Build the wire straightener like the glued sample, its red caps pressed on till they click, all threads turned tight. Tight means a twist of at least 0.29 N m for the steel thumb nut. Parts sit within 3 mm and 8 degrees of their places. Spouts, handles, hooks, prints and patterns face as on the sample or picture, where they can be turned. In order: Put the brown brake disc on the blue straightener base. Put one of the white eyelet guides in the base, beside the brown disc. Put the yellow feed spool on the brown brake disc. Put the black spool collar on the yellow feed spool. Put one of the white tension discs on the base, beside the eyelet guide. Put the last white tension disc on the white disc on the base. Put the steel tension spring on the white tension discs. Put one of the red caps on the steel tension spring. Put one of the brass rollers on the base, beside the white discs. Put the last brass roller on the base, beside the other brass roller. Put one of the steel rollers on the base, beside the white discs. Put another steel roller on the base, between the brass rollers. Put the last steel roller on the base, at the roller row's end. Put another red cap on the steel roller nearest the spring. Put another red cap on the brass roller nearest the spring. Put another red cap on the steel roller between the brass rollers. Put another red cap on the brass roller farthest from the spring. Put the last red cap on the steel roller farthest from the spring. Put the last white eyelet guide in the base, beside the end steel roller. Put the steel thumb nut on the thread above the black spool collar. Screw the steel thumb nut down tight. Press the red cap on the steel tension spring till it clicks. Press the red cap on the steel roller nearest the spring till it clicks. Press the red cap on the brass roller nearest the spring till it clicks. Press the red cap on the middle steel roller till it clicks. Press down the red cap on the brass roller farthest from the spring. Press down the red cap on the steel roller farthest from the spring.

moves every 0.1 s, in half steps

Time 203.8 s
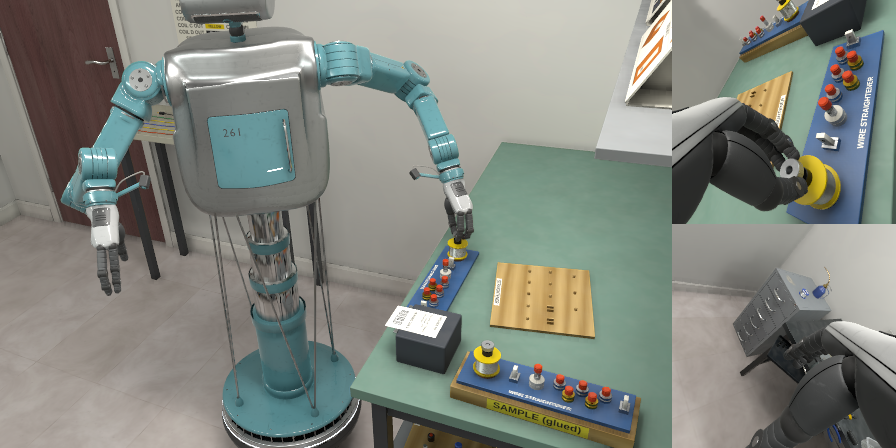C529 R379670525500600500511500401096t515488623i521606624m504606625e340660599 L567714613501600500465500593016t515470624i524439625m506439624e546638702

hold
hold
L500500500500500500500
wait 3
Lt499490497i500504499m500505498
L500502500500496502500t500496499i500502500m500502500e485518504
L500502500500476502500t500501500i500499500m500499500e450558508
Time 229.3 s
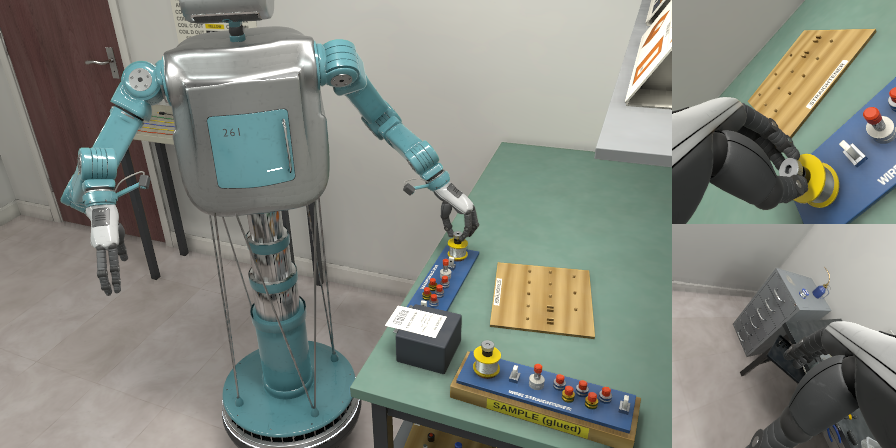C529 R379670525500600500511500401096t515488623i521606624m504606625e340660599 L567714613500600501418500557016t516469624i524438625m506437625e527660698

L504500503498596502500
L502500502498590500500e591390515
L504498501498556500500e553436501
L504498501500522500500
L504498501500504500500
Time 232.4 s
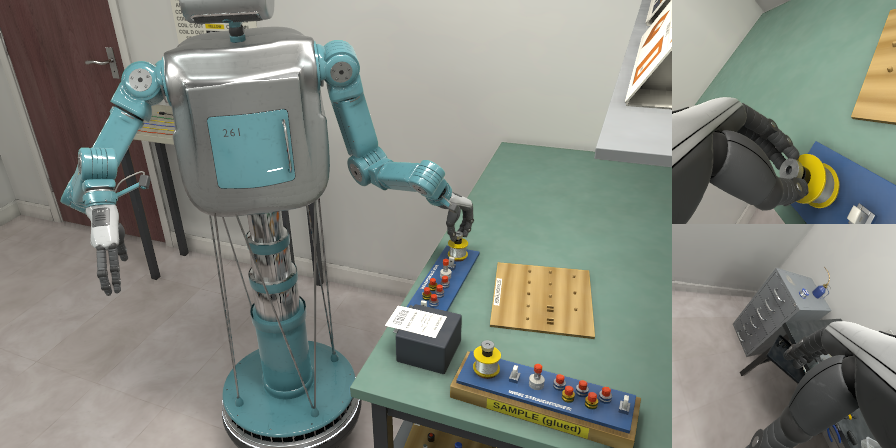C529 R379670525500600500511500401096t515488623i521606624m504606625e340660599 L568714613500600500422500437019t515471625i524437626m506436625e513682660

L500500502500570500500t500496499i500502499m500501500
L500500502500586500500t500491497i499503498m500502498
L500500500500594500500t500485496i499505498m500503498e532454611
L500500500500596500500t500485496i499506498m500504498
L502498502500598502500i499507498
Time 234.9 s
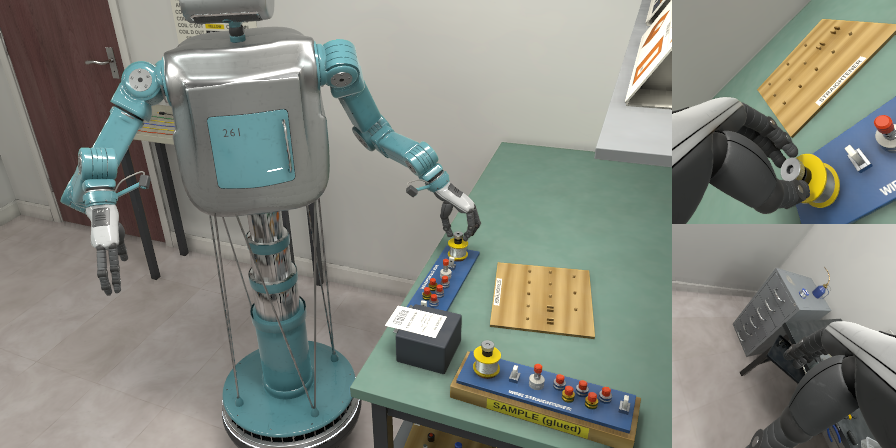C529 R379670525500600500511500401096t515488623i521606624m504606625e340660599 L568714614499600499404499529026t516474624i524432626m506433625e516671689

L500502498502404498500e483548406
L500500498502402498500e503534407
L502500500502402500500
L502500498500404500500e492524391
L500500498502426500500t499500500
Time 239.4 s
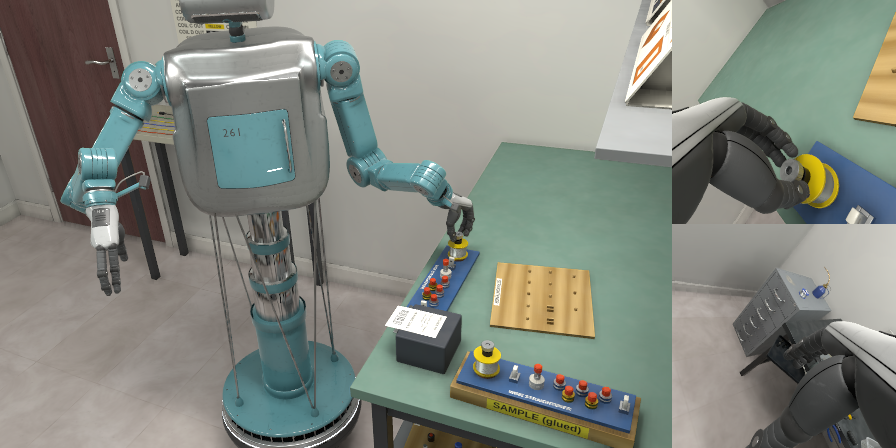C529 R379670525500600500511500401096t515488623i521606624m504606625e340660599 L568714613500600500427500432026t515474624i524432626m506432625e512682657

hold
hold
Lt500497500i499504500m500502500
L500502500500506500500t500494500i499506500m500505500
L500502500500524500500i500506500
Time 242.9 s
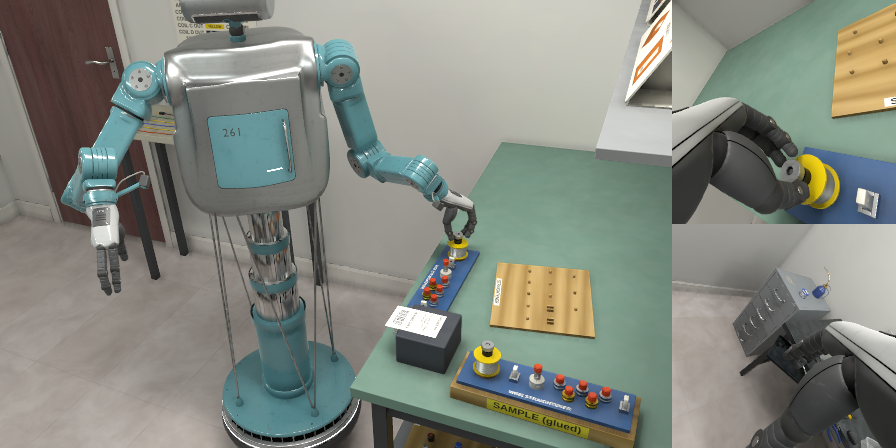C529 R379670525500600500511500401096t515488623i521606624m504606625e340660599 L568714613500600499412499452027t515474624i524432626m507432625e513680668

L500500498502424500500e492514412
L500500500502462500500
L502500502
hold
hold
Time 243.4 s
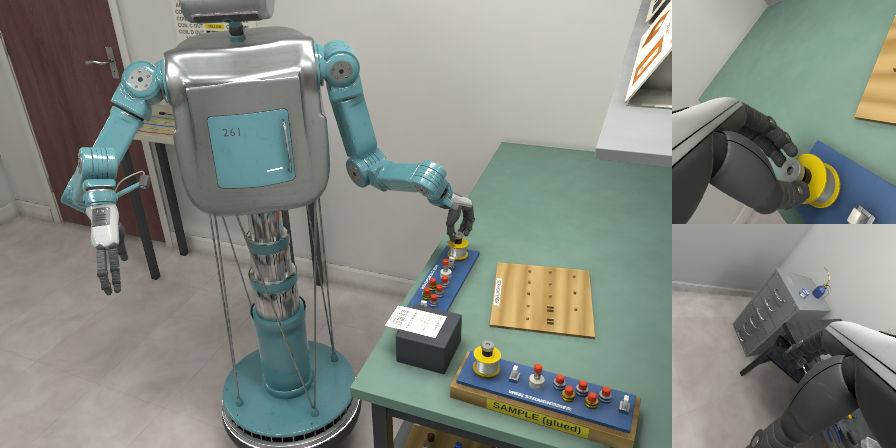C529 R379670525500600500511500401096t515488623i521606624m504606625e340660599 L568714613500600500427500432027t515474624i524432626m507432625e512682657

Lt500497500i500504500m500502500
L500502500500506500500t500494500i500506500m500505500
L500500500500526500500i500507500
L500500500500548498500t499500500i500507500m500505500
L500500502500570500500t500501500i500507500m500499500
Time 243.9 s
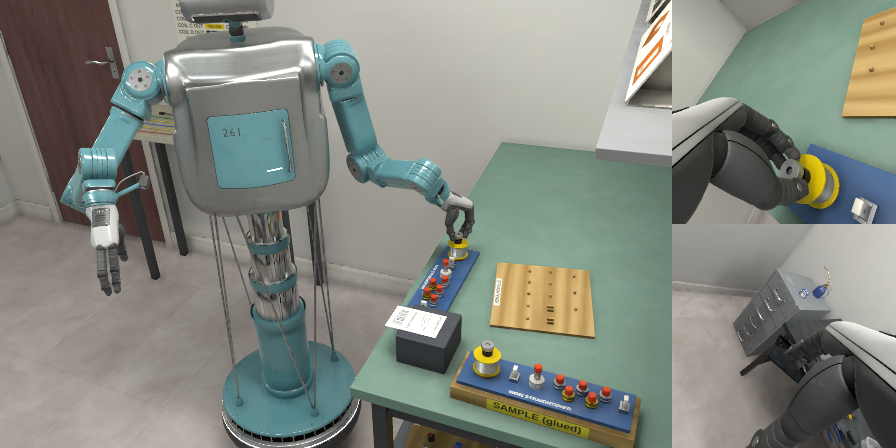C529 R379670525500600500511500401096t515488623i521606624m504606625e340660599 L568714613500600501413501451019t515472625i525439626m506437625e512681662

L500500502500586500500t500497499i499502499m500501500e523472605
L500500500498596500500t501491498i499503498m500502499
L500500500500596502500t501485496i498505497m500505498
L500500502500596502500t501484496i499507498m500506498e552428604
L502500502498596500500t500486496i499508498
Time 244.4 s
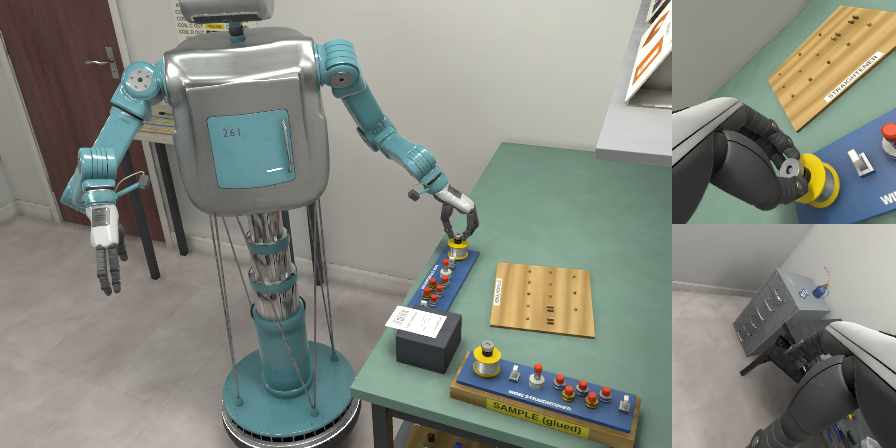C529 R379670525500600500511500401096t515488623i521606624m504606625e340660599 L567714613500600501406500534017t516470624i524438626m507438625e521669689

L502498502498596500500
L502498502500596502500
L502500502500596502500
L502500500498590502500e591390511
L502498500498556500500
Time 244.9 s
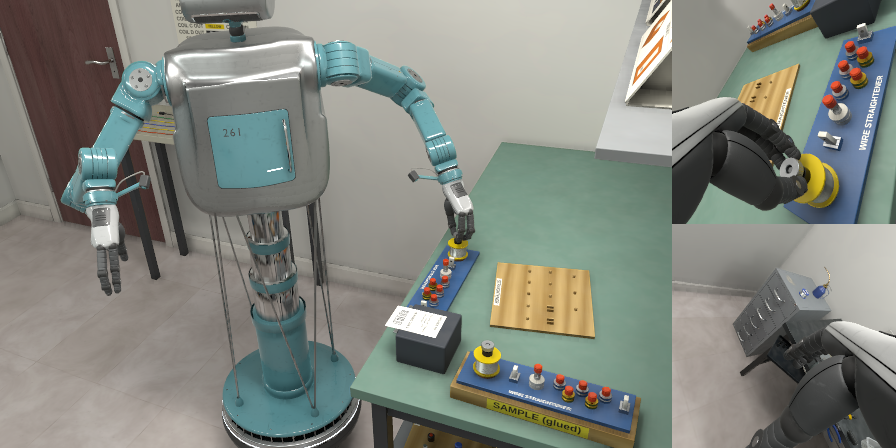C529 R380670525500600500511500401096t515488623i521606624m504606625e340660599 L567714613500600500461500592016t516469624i525438626m507437625e543642702

hold
L502498500500504500500
hold
hold
hold
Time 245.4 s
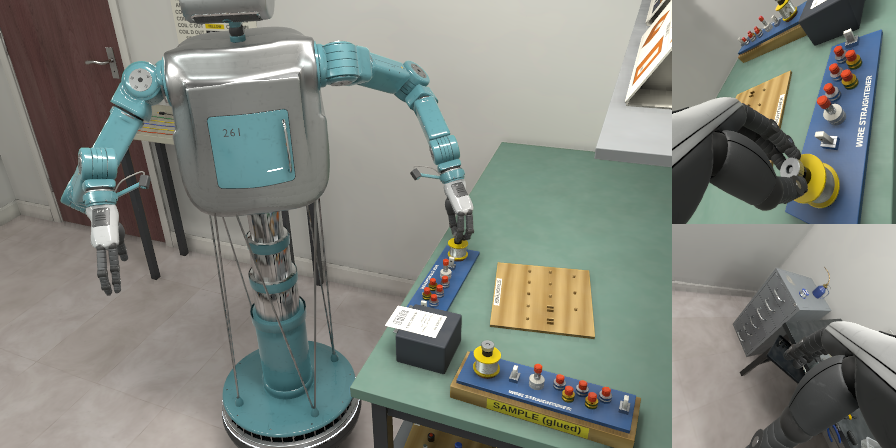C529 R379670525500600500511500401096t515488623i521606624m504606625e340660599 L567714613500600500465500594016t516469624i525438626m507437625e546638702

L502500500500498500500t500494499i499504499m500503499e491510503
L502500500500494500500t500501500i500501500m500501500e479524505
L502498500500476500500i500499500m500499500e448558506
L500500500500452500500t500501500i500498500m500498500
L500500500500428500500t500501500i500497500m500497500
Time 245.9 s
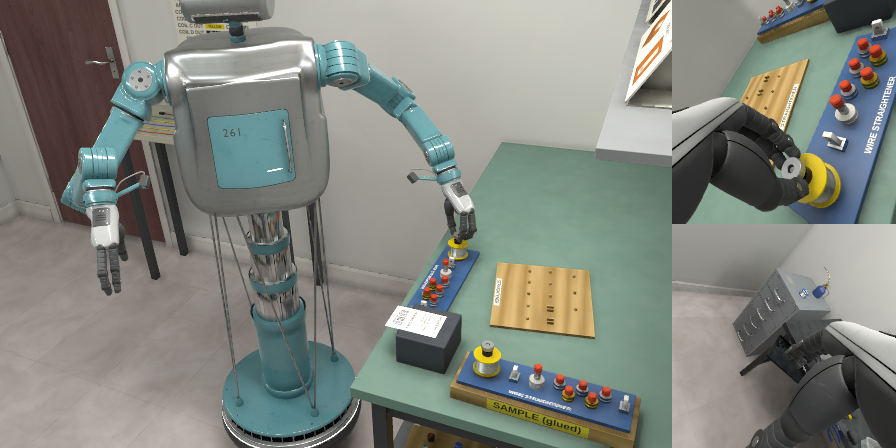C529 R379670525500600500511500401096t515488623i521606624m504606625e340660599 L568714614500600500443500582020t516472625i525436626m507436625e536650702

L498500500500414500500t500502500i500497500m500496500
L498500500500406500500t500504500i500496500m500496500
L498500498502404500500e422588418
L498500498502402500500t500501500i499497500e456566412
L500500498502404500500i499499499e486546413
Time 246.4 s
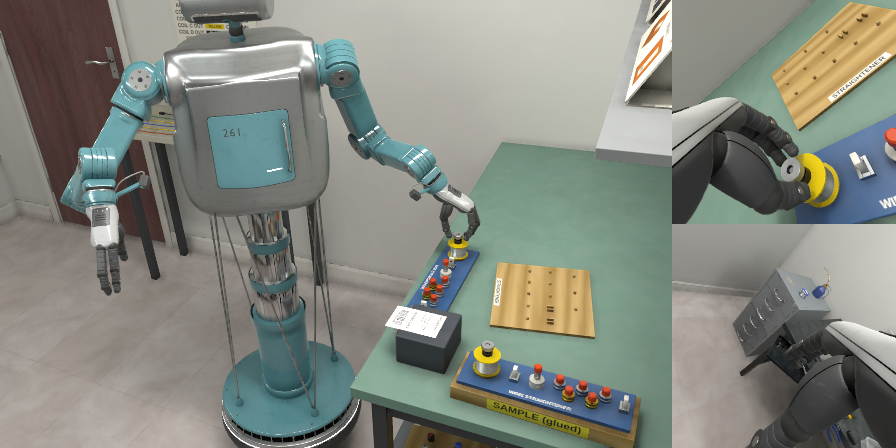C529 R379670525500600500511500401096t515488623i521606624m504606625e340660599 L567714613499600500401499512028t515475625i525432626m507432625e514674686

L502500498502404498500e497538408
L502500498502404498500
L500500498502404498500e484532390
L500500500502410500500
L500500500502442500500
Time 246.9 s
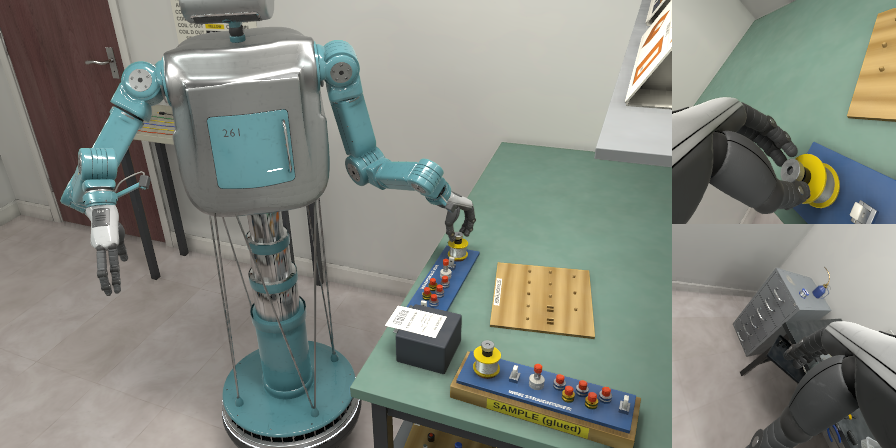C529 R379670525500600500511500401096t515488623i521606624m504606625e340660599 L568714613499600500424499435028t516475625i524432625m507432625e511682660

hold
hold
hold
L502500498500500500500
hold
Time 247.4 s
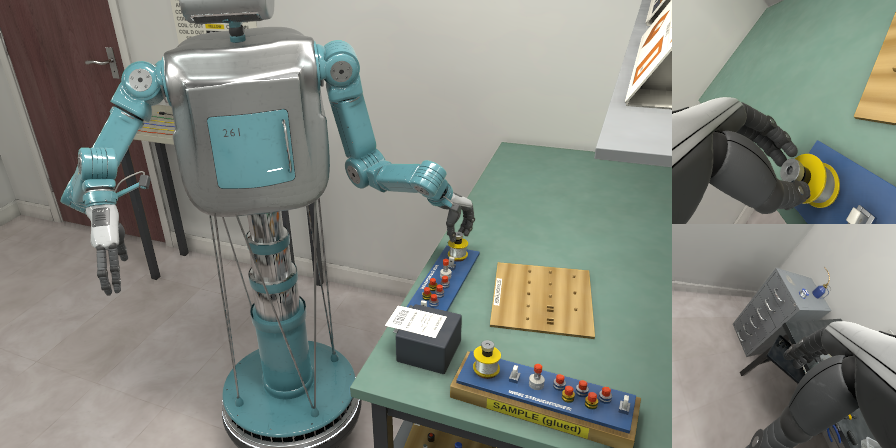C529 R379670525500600500511500401096t515488623i521606624m504606625e340660599 L568714613500600500427500432028t516475625i524432625m507432625e511682656

L500500500
Lt500494500i500505500m499506500
L500502500500502500500
L500502498500514500500t499494500i500505500m500506500
L502500500500536500500t499500500i500505500m500506500
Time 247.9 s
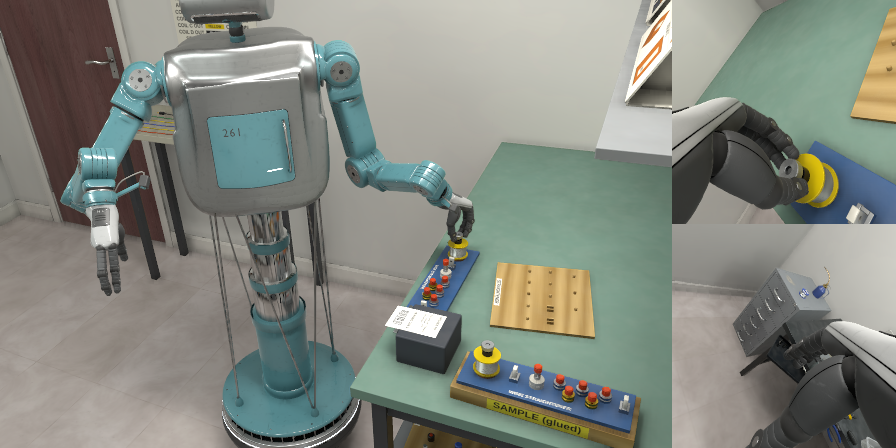C529 R379670525500600500511500401096t515488623i521606624m504606625e340660599 L568714613500600500422500437019t515471625i524437625m506436626e511682657

L502500502500560500500i500505500m500501499e512488575
L500500502498580500500t500500499i500505500m500500499
L500500500498592500500
L500500500500596500500t500492498i499502499m500505499e538450614
L500500500500596500500t500487497i498505498m500507498
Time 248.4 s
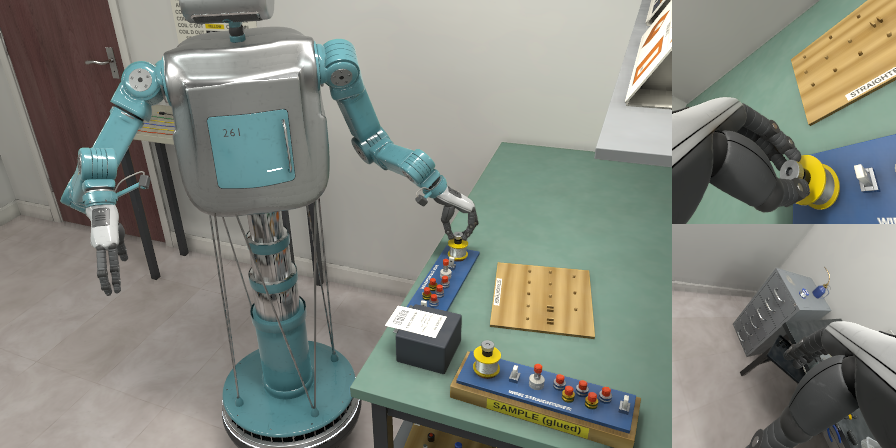C529 R379670525500600500511500401096t515488623i521606624m504606625e340660599 L568714613500600501400500508018t516472624i524440626m506438625e517675681

L500500502500596500500t500483496i498506498m500508498
L500500502498596500500i499506498e568408590
L501500504498596502500t499485496
L503500505500596502500m499508497
L504500503500596502500t498487496i498507497m499509496e596384522
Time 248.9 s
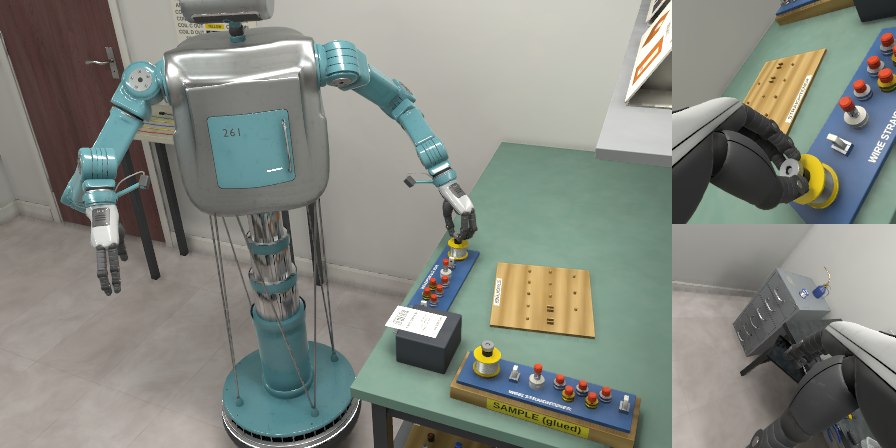C529 R379670525500600500511500401096t515488623i521606624m504606625e340660599 L567714613500600500442500582016t517470625i524439626m506438626e536651701

L504500503500576500500e570414504
L504498503498538500500
hold
hold
hold
Lt499493498i500504499m500504498
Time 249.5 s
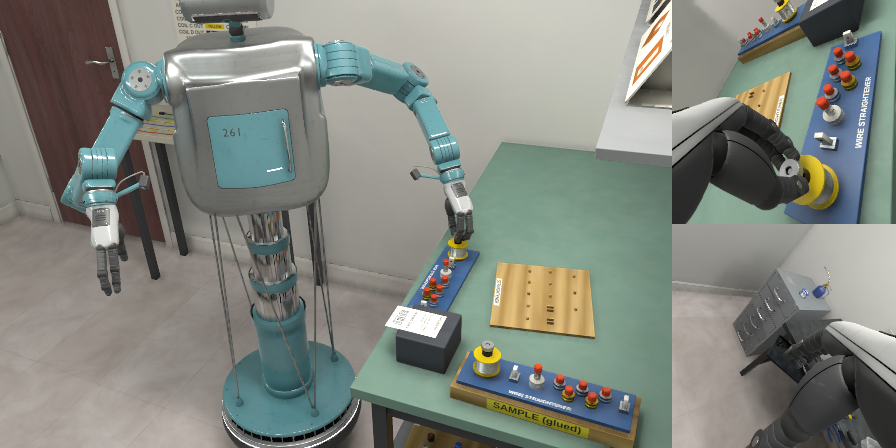C529 R379670525500600500511500401096t515488623i521606624m504606625e340660599 L567714613500600500465500594016t517470625i524439625m506438626e545639702

L504500501500494500500t500501500i500501500m500501500e481522503
L504500501500474500500i500499500m500499500e446562505
L504498503502450498500t500501500i499498500m500498500
L502500502502428498500t500501500i499498500m500498500
L502500500500412500500t500503500i500498500m500498500
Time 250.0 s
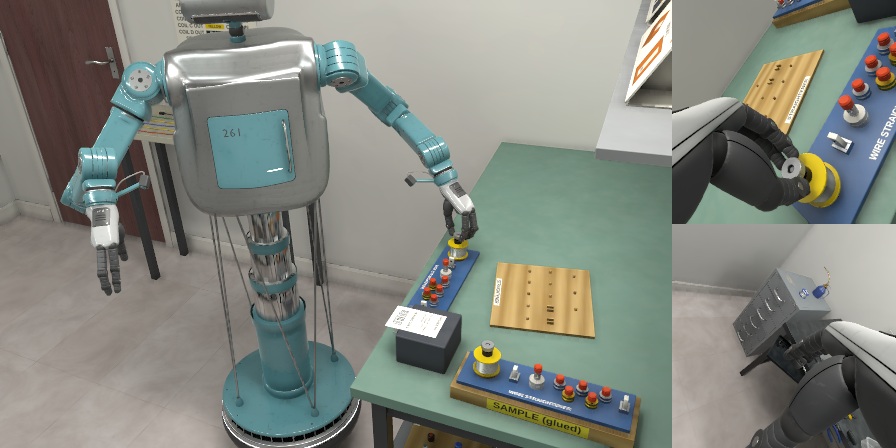C529 R379670525500600500511500401096t515488623i521606624m504606625e340660599 L568714614500600500431500573021t517472625i523436626m506436626e530655701

L500500498500406500500t500504500i500497500m500496500
L500500498500404500500t500502500i500497499e421588416
L498500498500404500500t499501500e454564413
L500502498502404500500e492542417
L502500498502404498500t499499500e499538409
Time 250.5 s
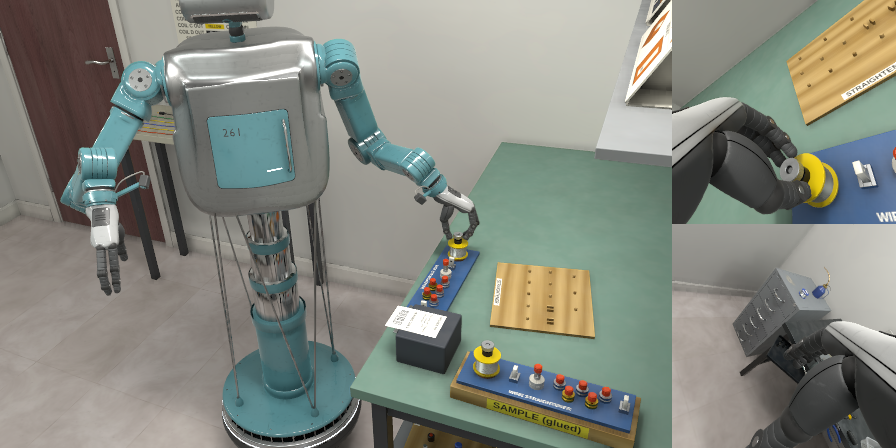C529 R379670525500600500511500401096t515488623i521606624m504606625e340660599 L568714613499600499400499494028t516475625i523433625m506432626e514676681

L502500498502404498500t499499500i500499501
L500500498502404500500
L500500500502410500500e488518392
L500500500502442500500
hold
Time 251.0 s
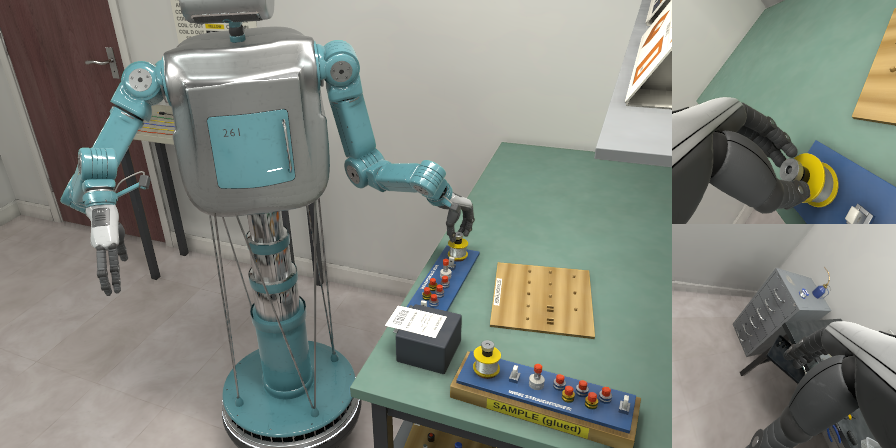C529 R379670525500600500511500401096t515488623i521606624m504606625e340660599 L568714613500600500427500431027t516474625i524432626m506432626e511682656

hold
hold
hold
Lt500494500i500506500m500506500
L502502500500506500500
L500500500500526500500t500494500i500507500m500506500
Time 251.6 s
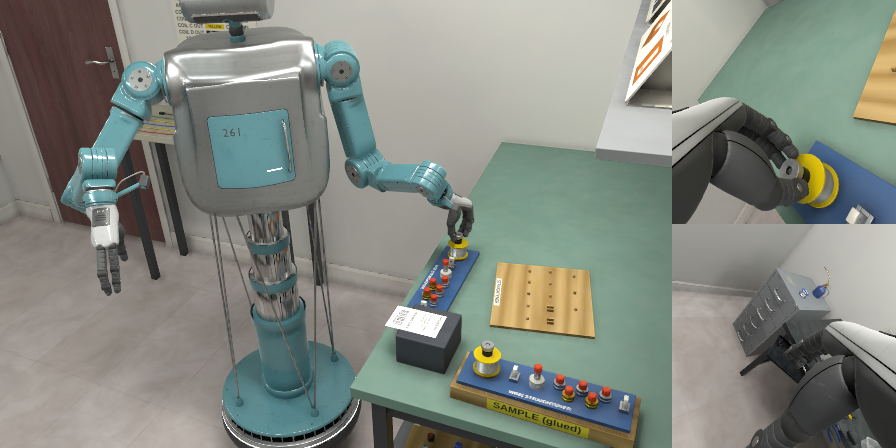C529 R379670525500600500511500401096t515488623i521606624m504606625e340660599 L568714613500600500427500432022t516472625i524435626m506435626e511682656

L500500502500548500500t500500499i500507499m500501499
L502500502500570500500t500498499i500502499m500502499
L500500502500586500500t499492498i500503499m500504498e523472605
L498500502500596500500t500485497i499504499m500506498
L500500502498598500500t500483495i499506498m500507497
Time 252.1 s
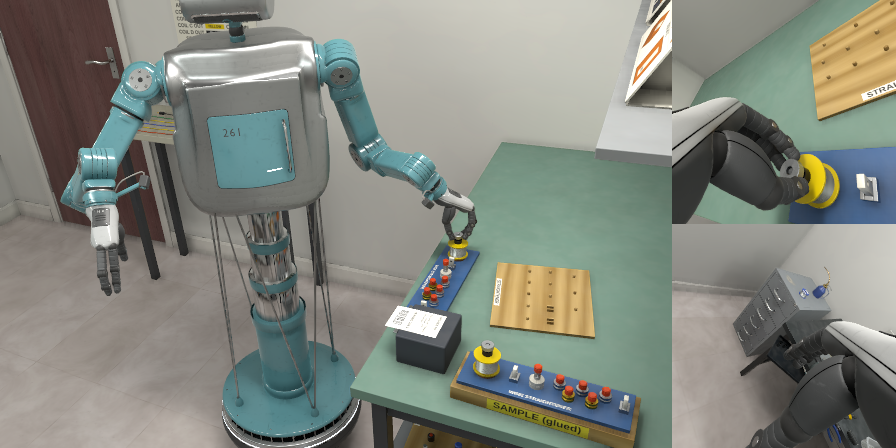C529 R379670525500600500511500401096t515488623i521606624m504606625e340660599 L568714613500600501400500491017t516470625i524438626m506438625e515677678

L502500502498596500500t500485496i499507498e551430606
L502500502500596500500t499486496
L502500502500596500500
L502500502500596502500
L502500502500596502500
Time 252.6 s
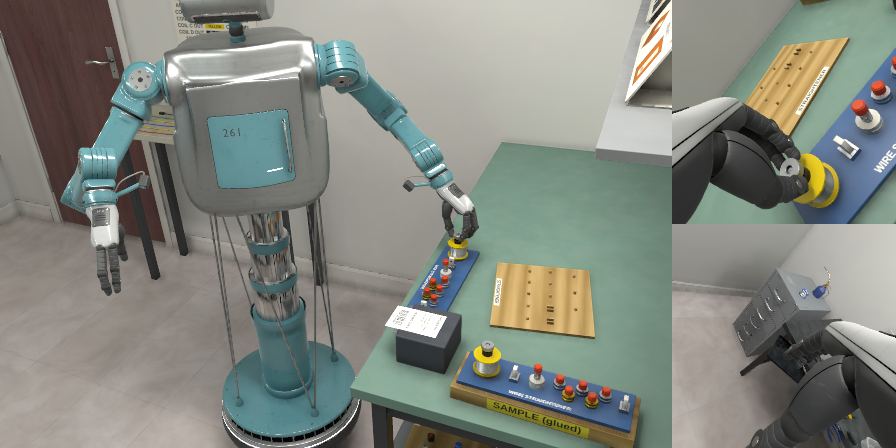C529 R379670525500600500511500401096t515488623i521606624m504606625e340660599 L567714613500600501429500570016t517469625i525438626m506438625e532655700

L502500502498590502500e593388514
L504498503498558500500
L504498501
hold
L502500500500500500500
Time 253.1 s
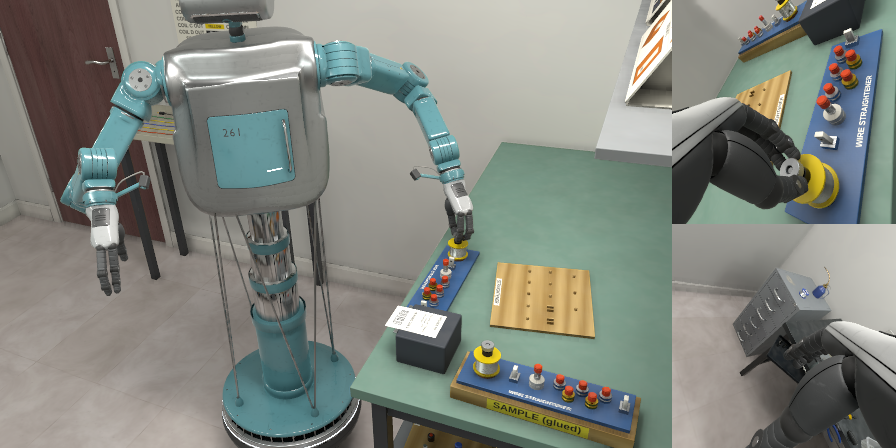C529 R379670525500600500511500401096t515488623i521606624m504606625e340660599 L567714613500600500465500594016t516469625i525438626m506438625e545639702

Lt499490497i498505498m500506498
Lt500495499i499503499m500503499e494508501
L502498500500498500500t500499500i501500500m499500500
L502498500500486500500t500501500i501499500m500499500e464540506
L502500500500464500500t500501500i500498500m500498500
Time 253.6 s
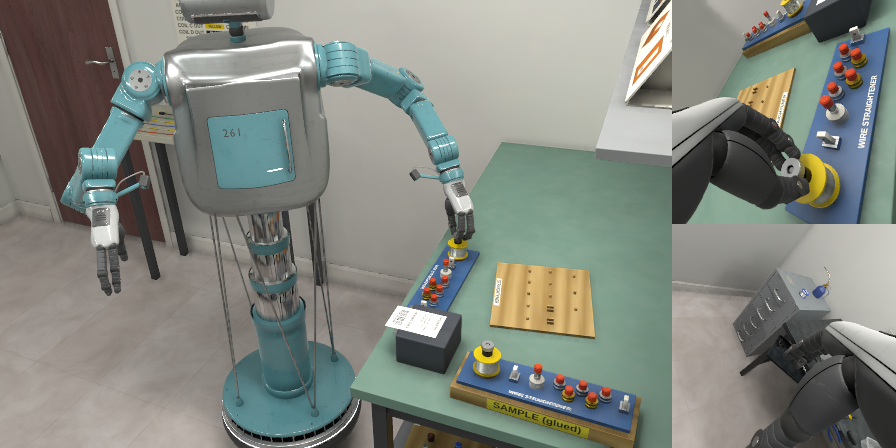C529 R379670525500600500511500401096t515488623i521606624m504606625e340660599 L568714613500600500461500592019t517471625i525437626m506437626e542643702

L500500500500440500500t500502500i499498500m500497500
L500500500500420500500t500502500i499497500m500497500
L498500500500408500500t499504500i499495500m500497500
L498500498500404500500
L498500498502404500500t499501500i500498500e439574415
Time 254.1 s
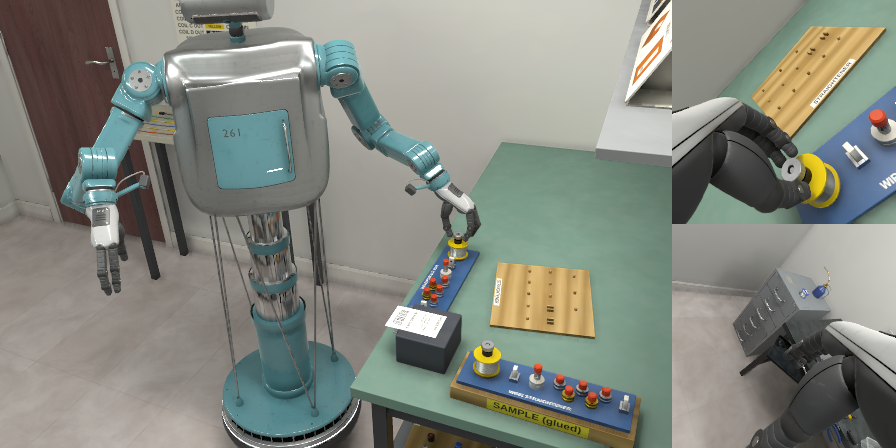C529 R379670525500600500511500401096t515488623i521606624m504606625e340660599 L568714613499600499407500537028t516475625i524431626m506433626e517669692

L498502498502404500500m500499500e476550415
L502502498502404498500e494540414
L502502500502404498500e509532410
L502500500502404498500e506528404
L502498498502404498500
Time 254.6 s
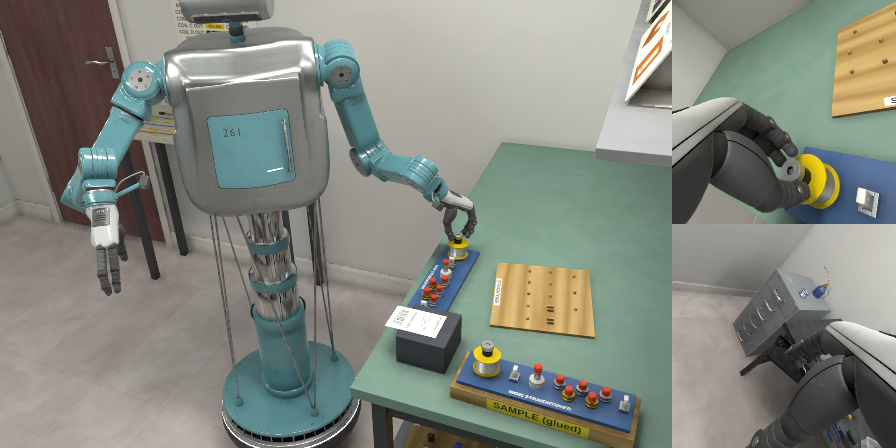C529 R379670525500600500511500401096t515488623i521606624m504606625e340660599 L568714613500600500412500453028t515475625i524431626m506432626e514680669

L500500498500424500500
L500500498500462500500
L500500502502490500500
hold
hold
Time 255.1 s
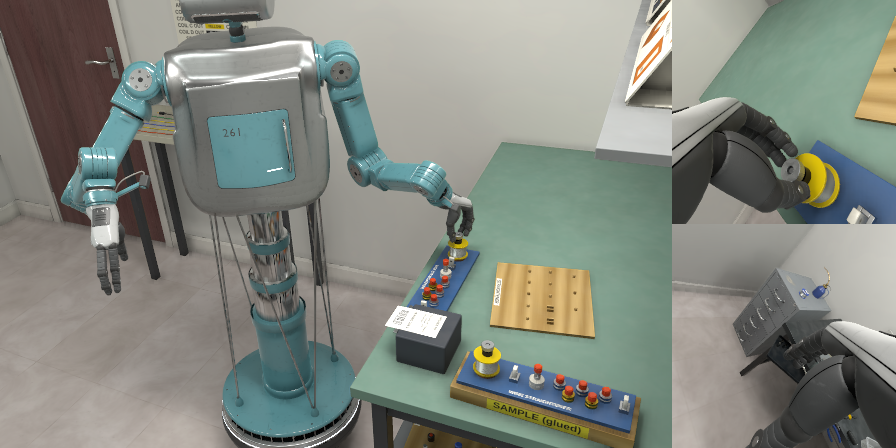C529 R379670525500600500511500401096t515488623i521606624m504606625e340660599 L568714613500600500427500431028t515475625i524431626m506432626e513682657

L502500498500502500500t500495500i500505500m500503500
L502500500500506500500t500493500i500507500m500505500
L500500500500524500500t500493500i500507500m500505500e509494532
L500500500500548500500t500498499i500507499m500506499
L502502502500572500500t499496499i500503499m500501499
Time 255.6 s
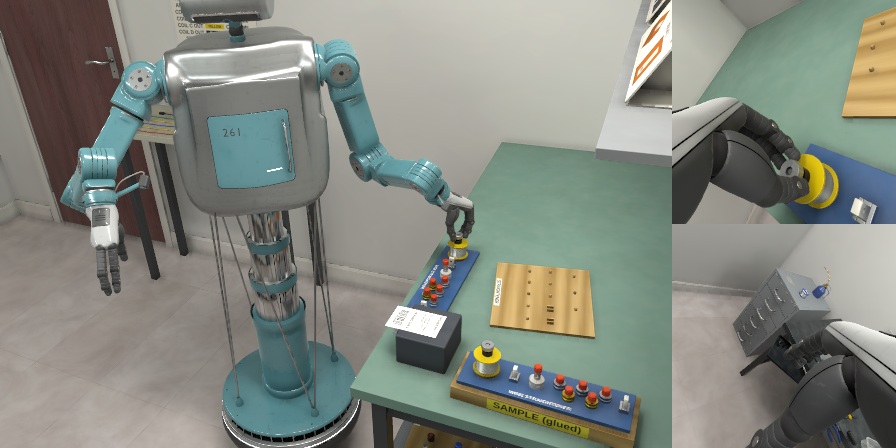C529 R379670525500600500511500401096t515488623i521606624m504606625e340660599 L568714613500600500416500445018t516471625i524438626m506437626e514681663

L500502502500588500500t499491498i499503499m500502499
L500500502500596500500t500485496i499504499m500503499e534454613
L500500502500598500500t500482495i499506498m500505498
L502500502498596500500i499507498
L502500502498596502500t499485495e563410594
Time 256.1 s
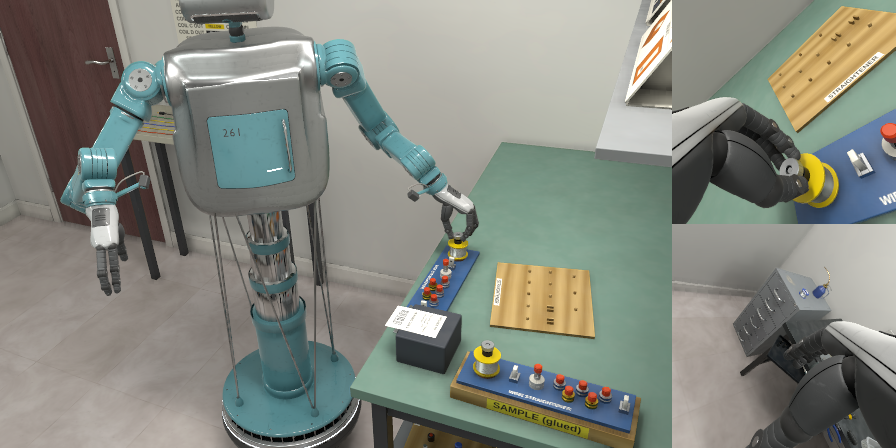C529 R379670525500600500511500401096t515488623i521606624m504606625e340660599 L567714613500600500406500533016t516469625i525439626m506438625e522668690

L504498503500598502500
L504500503500598500500
L502500502498596500500i498508497
L502498502498590500500e588388507
L504498501500558500500e556432493
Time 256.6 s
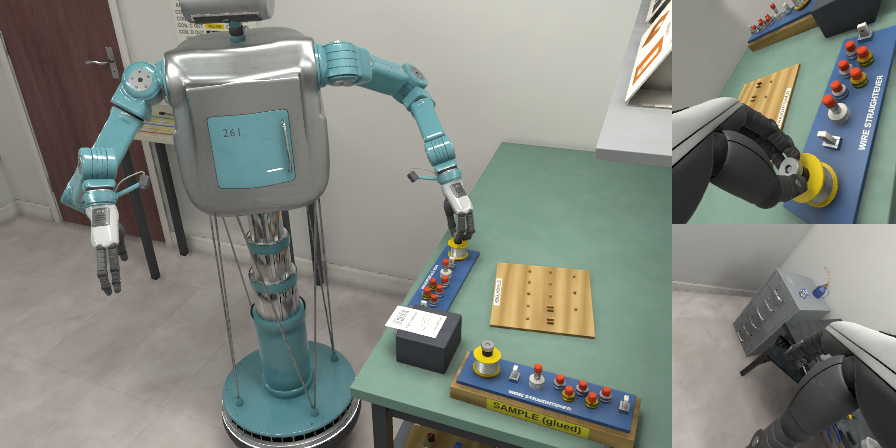C529 R379670525500600500511500401096t515488623i521606624m504606625e340660599 L567714614500600500461500592016t516468624i524438626m506437625e544640702

hold
L504498501500504500500
hold
hold
Lt500493498i499504499m500503499
L502498500500494500500t500499500i500501500m500500501e481522505
